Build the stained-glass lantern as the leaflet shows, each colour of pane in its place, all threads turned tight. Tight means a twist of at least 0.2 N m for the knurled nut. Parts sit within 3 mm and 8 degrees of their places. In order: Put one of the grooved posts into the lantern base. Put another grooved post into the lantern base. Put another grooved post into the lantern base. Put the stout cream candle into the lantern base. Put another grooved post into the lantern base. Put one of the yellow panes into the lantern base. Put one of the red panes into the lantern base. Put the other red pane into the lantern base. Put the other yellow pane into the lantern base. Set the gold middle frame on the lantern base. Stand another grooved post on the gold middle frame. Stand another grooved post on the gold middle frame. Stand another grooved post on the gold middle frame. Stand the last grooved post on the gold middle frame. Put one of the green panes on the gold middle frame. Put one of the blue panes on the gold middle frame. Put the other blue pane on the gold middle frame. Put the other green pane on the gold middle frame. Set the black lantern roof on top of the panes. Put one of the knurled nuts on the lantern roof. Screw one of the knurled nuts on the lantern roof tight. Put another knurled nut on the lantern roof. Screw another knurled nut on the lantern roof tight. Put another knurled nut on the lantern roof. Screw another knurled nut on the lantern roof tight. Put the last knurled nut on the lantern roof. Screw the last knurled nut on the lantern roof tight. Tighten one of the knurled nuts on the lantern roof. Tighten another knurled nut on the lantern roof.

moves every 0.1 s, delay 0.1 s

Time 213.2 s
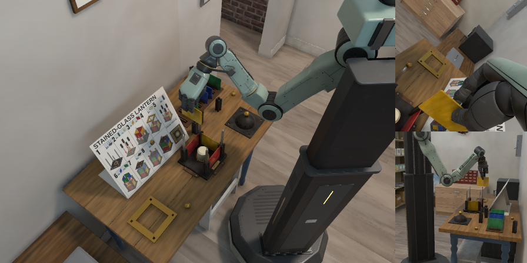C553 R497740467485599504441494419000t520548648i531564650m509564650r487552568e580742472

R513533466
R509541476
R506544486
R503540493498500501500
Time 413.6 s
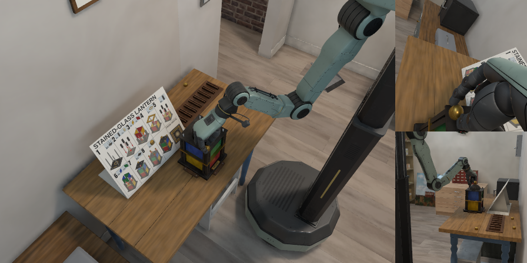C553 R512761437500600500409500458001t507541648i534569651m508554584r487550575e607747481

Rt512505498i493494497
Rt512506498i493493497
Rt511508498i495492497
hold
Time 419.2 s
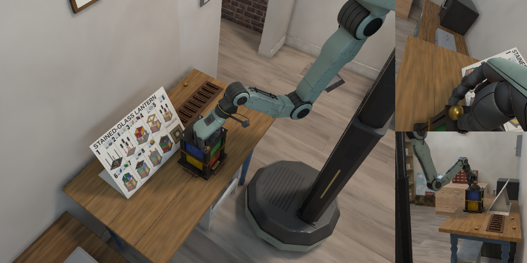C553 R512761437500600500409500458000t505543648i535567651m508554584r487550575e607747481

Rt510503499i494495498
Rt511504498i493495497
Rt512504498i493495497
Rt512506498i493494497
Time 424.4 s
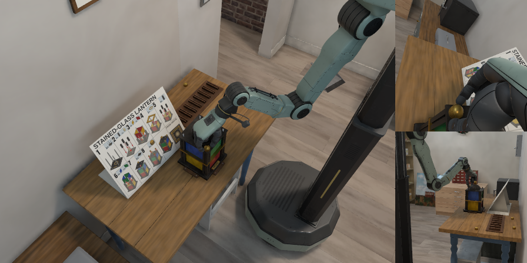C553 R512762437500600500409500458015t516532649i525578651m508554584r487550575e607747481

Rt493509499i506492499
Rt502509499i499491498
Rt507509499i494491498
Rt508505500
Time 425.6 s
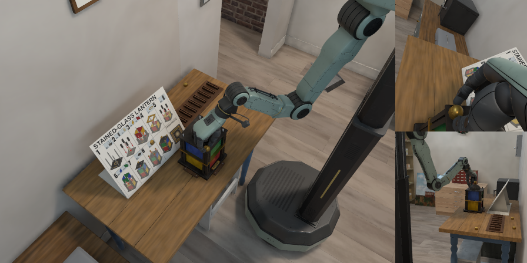C553 R512762437500600500409500458008t514537648i526574650m508554584r487550575e607747481

Rt505500500i497500500
Rt503498499i498502499
Rt502496499i499504499
Rt499497500i501503500
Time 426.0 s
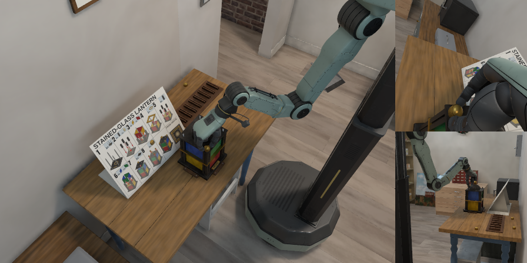C553 R512762437500600500409500458011t520534649i521576651m508554584r487550575e607747481

Rt492499500i508501500
Rt485504500i514496500
R500500500t484508500i515492500
Rt489509500i509492500
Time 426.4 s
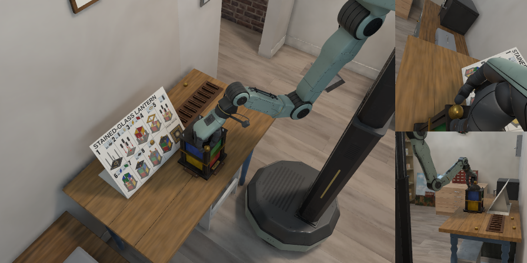C553 R512762437500600500409500458014t512533648i529577650m508554584r487550575e607747481

Rt498509500i501492499
Rt506509499i496491498
Rt508509499i494491498
Rt508504500i495494499
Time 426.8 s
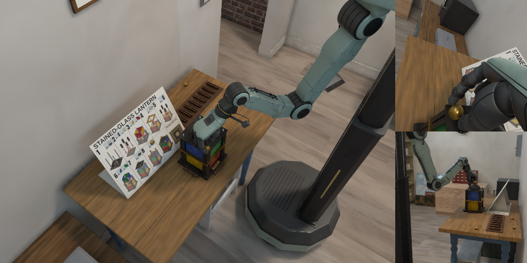C553 R512762437500600500409500458000t504543648i537568650m508554584r487550575e607747481

Rt508504500i495494498
Rt509503499i495495497
Rt510504499i494495497
Rt512504498i494495497
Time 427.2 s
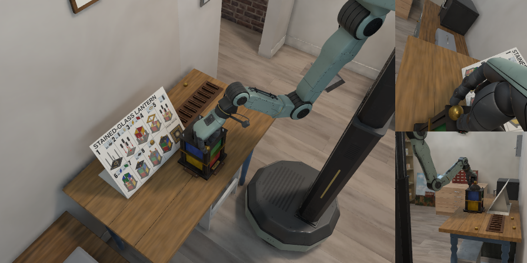C553 R512762437500600500409500458001t506541648i533570651m508554584r487550575e607747481

Rt512505498i493494497
Rt512507498i494493497
Rt510508498i495492498
Rt508509498
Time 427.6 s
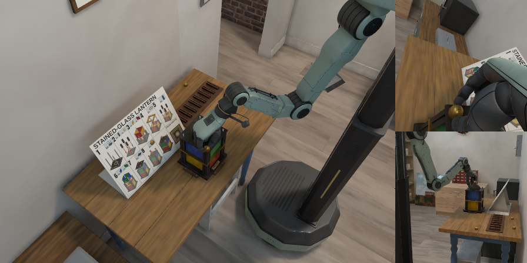C553 R512762437500600500409500458008t516536649i525574651m508554584r487550575e607747481

Rt504499500i498501500
Rt502496499i499504499
Rt501496499
Rt495497500i505502500
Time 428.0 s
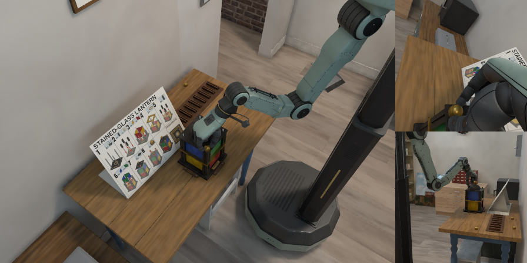C553 R512762437500600500409500458012t521534649i521576651m508554584r487550575e607747481

Rt487501500i511498500
Rt483507500i515494500
Rt486509500i513492500
Rt495509500i505492500
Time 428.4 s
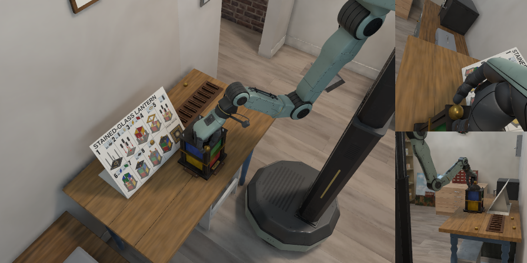C553 R512762437500600500409500458012t508534648i532576650m508554584r487550575e607747481

Rt504509500i498491499
Rt508509499i494490498
Rt508505500i495493498
Ri495494498
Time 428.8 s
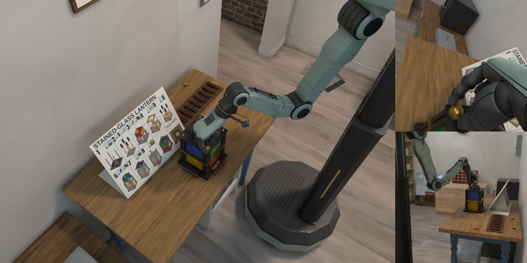C553 R512762437500600500409500458000t505543649i536567651m508554584r487550575e607747481

Rt508504499i495495497
Rt509504498i494495497
Rt511504498i493495497
Rt512505498i493494497
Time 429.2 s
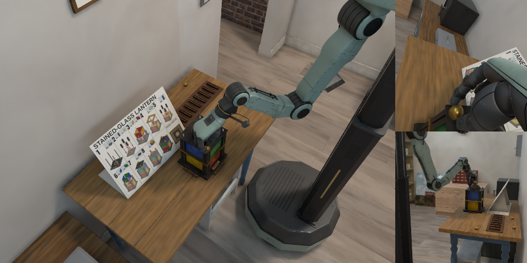C553 R512762437500600500409500458003t507540648i533570651m508554584r487550575e607747481

Rt512506498i494493497
Rt510508498i494492498
Rt509509498
Rt504500500i497500500
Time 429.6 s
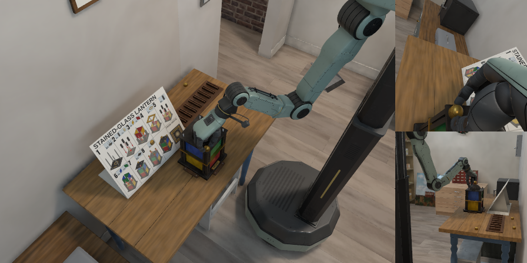C553 R512762437500600500409500458009t517536649i523574651m508554584r487550575e607747481

Rt502497499i499503499
Rt502496499i500504499
Rt498497500i503503500
Rt490500500i509500500
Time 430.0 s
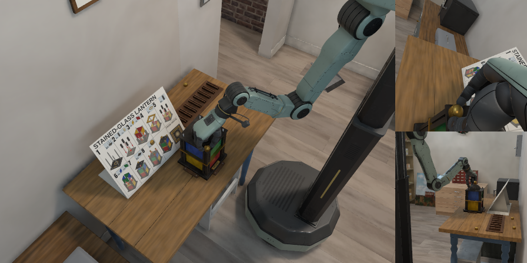C553 R512762437500600500409500458013t521533648i521577650m508554584r487550575e607747481

Rt484505500i514495500
Rt484509500i514492500
Rt492509500i508492500
Rt500509500i500492499
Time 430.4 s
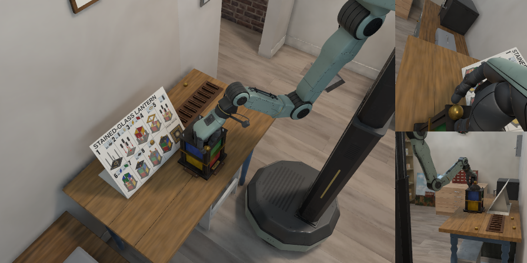C553 R512762437500600500409500458009t505536648i536574651m508554584r487550575e607747481

Rt506509499i495491498
Rt507508499i494491498
Rt507503500i495494498
Rt508503500
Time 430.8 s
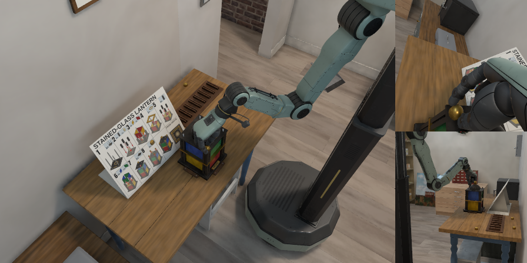C553 R512762437500600500409500458000t505544648i536567651m508554584r487550575e607747481

Rt509503499i495495497
Rt510503498i494495497
Rt512504498i493495497
Rt512505498i493494497
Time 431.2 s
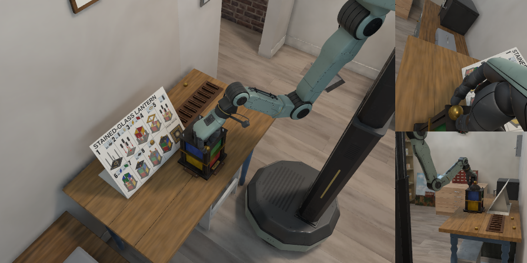C553 R512762437500600500409500458003t509540648i532571651m508554584r487550575e607747481

Rt511507498i493493497
Rt510508498i495492498
hold
Rt503498500i499501500
